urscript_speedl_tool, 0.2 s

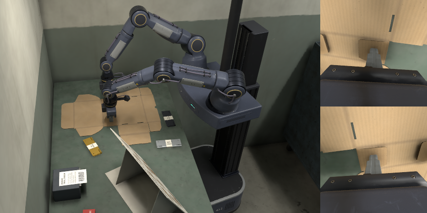R -240 1287 1633, 3 99 -14, 19 -14 -97, 0. L -209 1287 1467, -3 99 13, 19 14 -97, 0. Base. Camera 1307, 3 63 78, 100 -4 0

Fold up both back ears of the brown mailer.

speedl(in_tool([-0.002, 0.009, -0.052, 0.07, 0.01, 0.00]), a=5) # right
rq_move(254) # right
speedl(in_tool([0.000, -0.012, -0.054, -0.08, 0.00, 0.00]), a=5) # left
rq_move(254) # left
set_base([0.000, 0.000, 0.00])
